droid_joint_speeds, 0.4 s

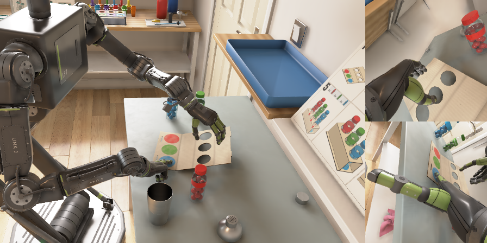R joints 11 29 -31 106 46 -60 -50, 423 -113 737, 30 -6 -95, 23 97 1, 96, tips 123 4 33, 29 152 84, 6 161 92, -10 38 59, -28 36 54. L joints 40 24 -51 98 15 -62 35, 571 62 854, 27 -3 -96, -90 33 -26, 74, tips 15 -2 124, 21 -92 125, 4 -92 125, -12 -92 122, -28 -93 108. Torso joints 416. Base. Camera 580 -934 1610, -9 82 -57, 98 17 9

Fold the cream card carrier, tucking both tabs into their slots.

[0.00, 0.00, 0.00, 0.00, 0.00, 0.00, 0.00, 0.00, 0.000, 0.000, 0.000, -0.007, 0.002, -0.001, -0.009, 0.001, -0.002, 0.000, 0.000, 0.000, 0.000, 0.000, 0.000, 0.15, -0.32, 0.29, -0.46, 0.11, -0.42, 0.48, 0.22, 0.000, 0.000, 0.000, 0.000, 0.000, 0.000, 0.000, 0.000, 0.000, 0.000, 0.000, 0.000, 0.000, 0.000, 0.000, 0.000, 0.000, 0.000, 0.000]
